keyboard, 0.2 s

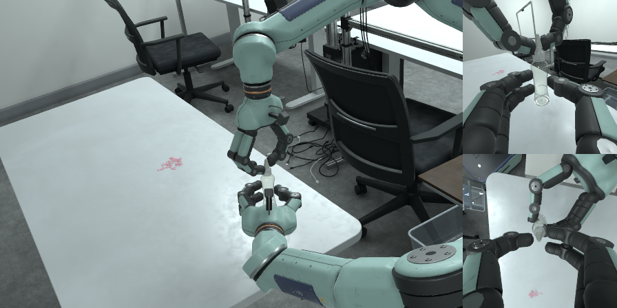R -23 636 982, -5 100 -8, -81 -9 -58, 20, tips 0 -22 158, 15 20 160, -15 20 160. L -22 692 963, 3 13 99, 100 5 -3, 22, tips 0 24 175, 15 -21 178, -15 -20 177. Camera 831, -8 51 85, 99 15 0

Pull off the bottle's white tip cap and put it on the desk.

R> x7 thumb 0 1 0 index 0 -3 0 middle 0 -3 0 L> x15
